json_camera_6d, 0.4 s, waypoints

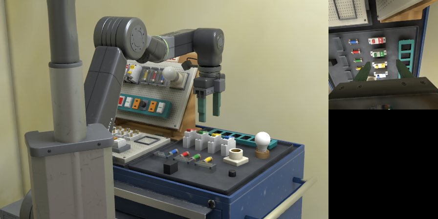R 137 17 1599, 2 97 26, 59 -22 78, 70. Base. Camera 547, -2 -96 -26
{"arm": {"position": [0.137, 0.017, 1.599], "rotation": [-0.808, -0.137, 0.573, 0.588, -0.218, 0.779], "gripper": 0.070}, "base": [0.000, 0.000, 0.000]}

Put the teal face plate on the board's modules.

{"arm": {"position": [0.220, 0.029, 1.631], "rotation": [-0.808, -0.134, 0.574, 0.589, -0.221, 0.777], "gripper": 0.070}, "base": [0.000, 0.000, 0.000]}
